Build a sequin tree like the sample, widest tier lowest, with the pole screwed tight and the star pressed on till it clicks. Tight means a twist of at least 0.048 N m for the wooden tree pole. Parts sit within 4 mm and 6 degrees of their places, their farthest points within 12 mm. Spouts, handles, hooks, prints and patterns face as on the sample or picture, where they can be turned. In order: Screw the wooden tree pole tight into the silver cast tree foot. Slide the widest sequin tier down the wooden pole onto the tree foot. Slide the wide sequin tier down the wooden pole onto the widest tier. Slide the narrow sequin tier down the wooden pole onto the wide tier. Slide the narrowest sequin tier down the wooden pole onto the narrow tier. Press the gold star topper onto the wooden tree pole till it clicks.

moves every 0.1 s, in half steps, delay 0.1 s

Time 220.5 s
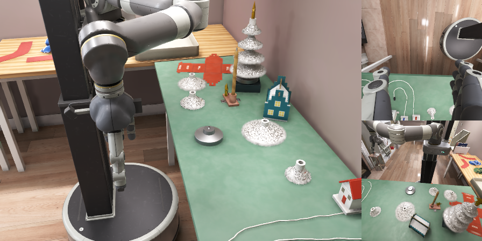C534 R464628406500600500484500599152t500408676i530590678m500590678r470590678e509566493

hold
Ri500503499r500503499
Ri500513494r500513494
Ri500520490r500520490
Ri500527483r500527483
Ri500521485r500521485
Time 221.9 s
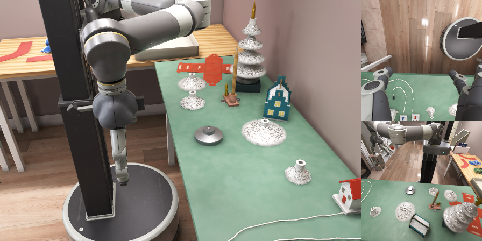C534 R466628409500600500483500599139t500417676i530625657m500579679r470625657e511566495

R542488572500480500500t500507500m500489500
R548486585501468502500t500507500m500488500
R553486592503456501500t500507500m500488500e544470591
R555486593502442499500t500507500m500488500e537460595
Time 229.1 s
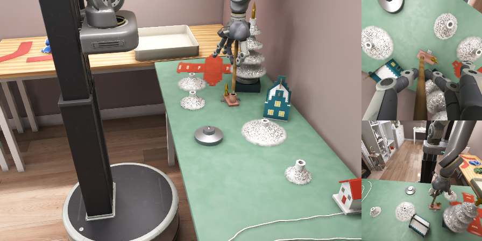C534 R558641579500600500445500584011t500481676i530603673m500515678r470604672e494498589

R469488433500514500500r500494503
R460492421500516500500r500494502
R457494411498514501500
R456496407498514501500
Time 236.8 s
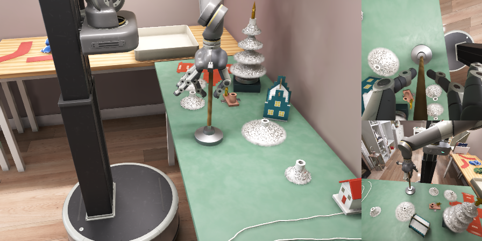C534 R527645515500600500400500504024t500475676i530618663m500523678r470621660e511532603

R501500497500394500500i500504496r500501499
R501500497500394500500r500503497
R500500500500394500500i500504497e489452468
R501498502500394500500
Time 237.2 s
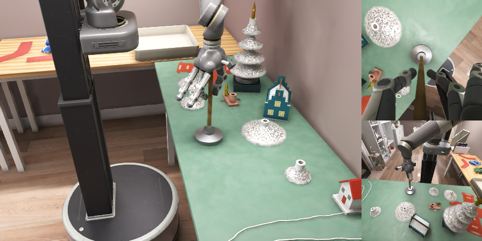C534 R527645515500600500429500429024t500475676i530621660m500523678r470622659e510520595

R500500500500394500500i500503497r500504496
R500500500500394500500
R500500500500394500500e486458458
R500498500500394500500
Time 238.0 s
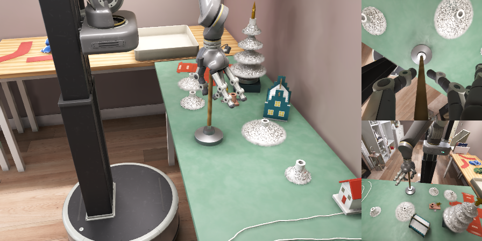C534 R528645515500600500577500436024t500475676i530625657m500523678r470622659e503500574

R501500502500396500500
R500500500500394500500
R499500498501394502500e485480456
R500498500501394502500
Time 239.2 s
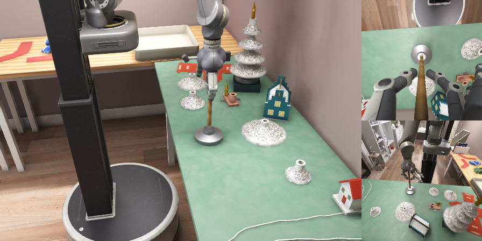C534 R528645516500600500489500599019t500478676i530625657m500520678r470623658e492488545

R500512500t500502500
Rt500499500m500495500
Rt500502499m500497499
Rt500506498i500496504m500494497r500496504
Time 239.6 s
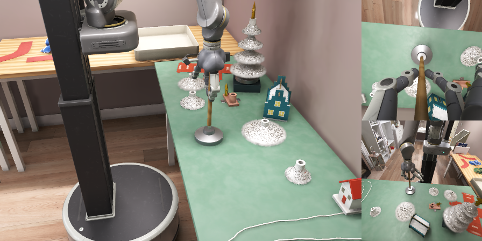C534 R528646516500600500480500598013t500480676i530625657m500517678r470624657e492489544

Rt500509497i500493506m500490496r500493506
R500504500500514500500i500493506m500490496r500493506
R498504501500536500500i500492506m500489496r500492506
R500504500500564500500i500492506r500492506
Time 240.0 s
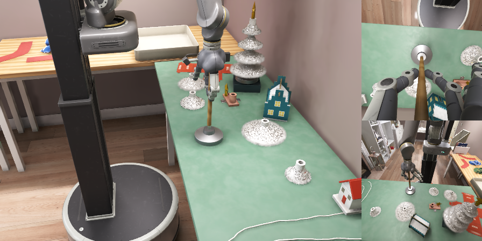C534 R528646516500600500484500599011t500481676i530619662m500516678r470619662e492489544

R501504502500590500500i500492506r500492506
R501504502500606500500i500492505r500492505e522514545
R500504500501610502500i500492505r500492505
R500504500500608500500t500508497i500493504r500493504
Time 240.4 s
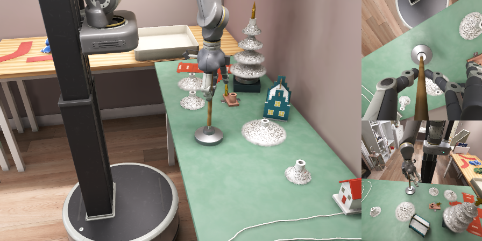C534 R528646516500600500545500589011t500481676i530609669m500516678r470609669e495490551

R500504500500608500500i500493504r500493504
R500504500500610500500e524524551
R502504499500610500500i500495502r500495502
R500504500500610500500
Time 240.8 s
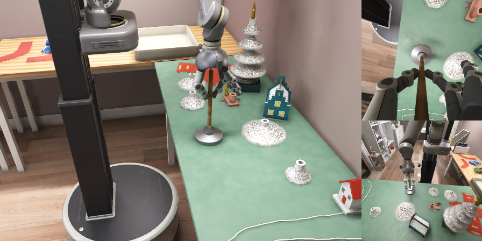C534 R528646516500600500596500527011t500482676i530601674m500516678r470601674e499494561

R499504498500610500500i500497501r500497501e523532554
R499504498500608500500i500496501r500497501
R500504500500608500500
R499504498500610500500e520542552
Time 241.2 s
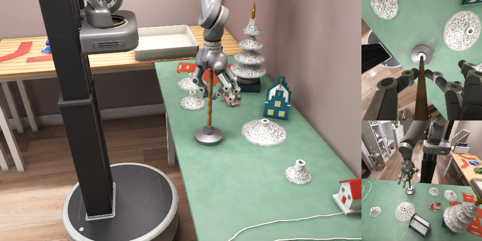C534 R528646516500600500585500447011t500482676i530596675m500516678r470597675e503500573

R499504498500610500500
R500504500500610500500
R499504498500608500500e519548549
R499504498500608500500
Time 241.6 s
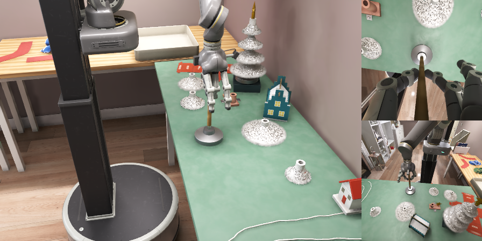C534 R528646516500600500518500402011t500482676i530594676m500516678r470595676e507509583

R498504501500610500500
R497504499500610500500
R497504499500608500500e512556542
R498504501500608500500
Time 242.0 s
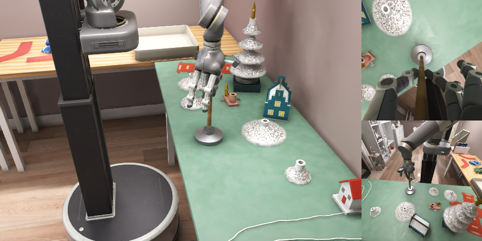C534 R527646515500600500439500421011t500481676i530594676m500515678r470595676e510519593

R498504501500610500500
R498504501500608500500
R498504501500606500500
R498504501500604500500
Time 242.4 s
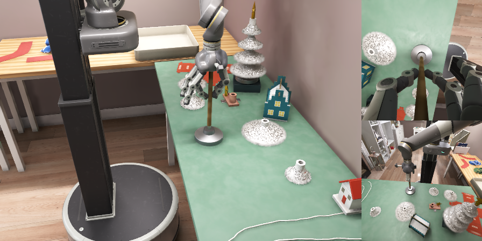C534 R527646516500600500400500491011t500481676i530594676m500515678r470595676e511530601

R498504501500604500500
R500504500500604500500e505560526
R500504500500604500500
R501504502500598500500
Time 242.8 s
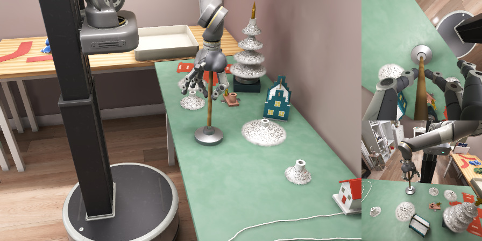C534 R527646516500600500424500565011t500481676i530594676m500515678r470595676e512542607

R501504502500580500500
R500502500500556500500t500505498m500493497
R500496500500528500500t500501500m500498500
R500492500500502500500t500499500m500501500
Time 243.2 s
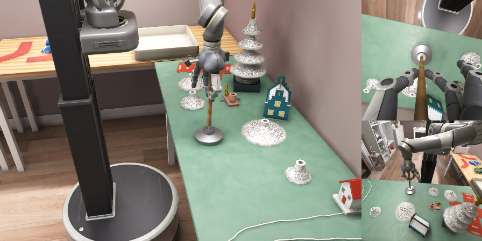C534 R527646516500600500473500596011t500481676i530594676m500516678r470595676e513550610

R500494500500474500500t500498500m500502500
R500496500500446500500t500497499m500503499
R500498500500422500500t500495500i500504498m500505500r500504498
R500498500500406500500i500514493r500515492e497456486
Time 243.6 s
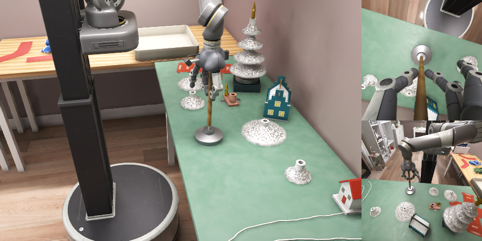C534 R527645516500600500456500590016t500479676i530594676m500518678r470595676e512547609

R500500500500400500500i500522488r500517491
R500500500500398500500i500518489m500502500r500516490
R500500500500396500500i500513491r500514490
R499498498500394500500i500510492r500512491
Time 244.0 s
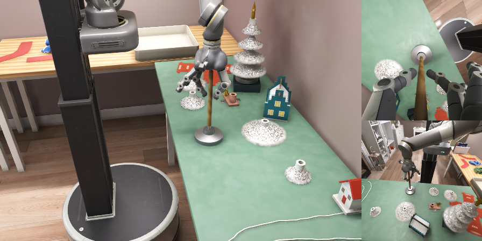C534 R527645516500600500406500535024t500475676i530614666m500522678r470612667e512536604

R500500500500394500500e492450471
R500500500500394500500i500505496r500504497
R500498500500394500500
R500498500500394500500e490452465
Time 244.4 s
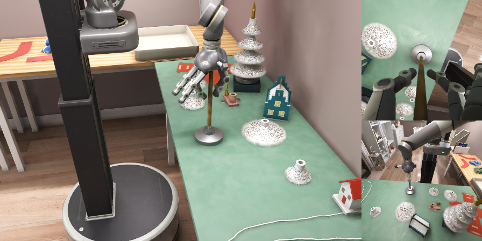C534 R527645516500600500411500455025t500475676i530624658m500523678r470624658e510524597

R501500497500394500500
R502500499500394500500r500502498
R500500500500394500500
R500500500500394500500e485458456
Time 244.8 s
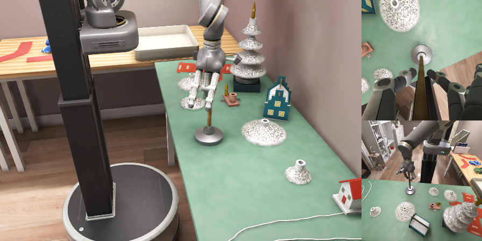C534 R528645515500600500474500404025t500475676i530625657m500523678r470623659e508513588

R500500500500394500500
R501500502500394500500
R500498500500394500500e484464453
R500498500500394500500
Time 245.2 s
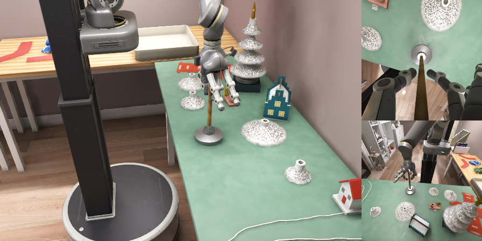C534 R528645515500600500554500416025t500475676i530625657m500523678r470623659e504503577

R501500502501394502500
R500500500501394502500
R500500500500394500500e482476453
R500500500500396500500
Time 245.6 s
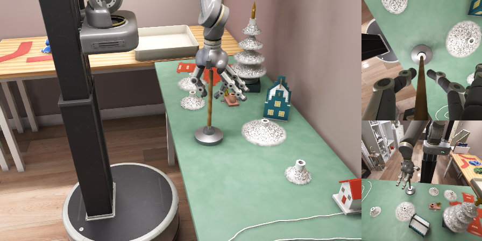C534 R528645516500600500599500483025t500475676i530625657m500523678r470623659e500496566

R499500503500396500500
R500498500500394500500
R498498501500394500500e484486459
R498500501500394500500
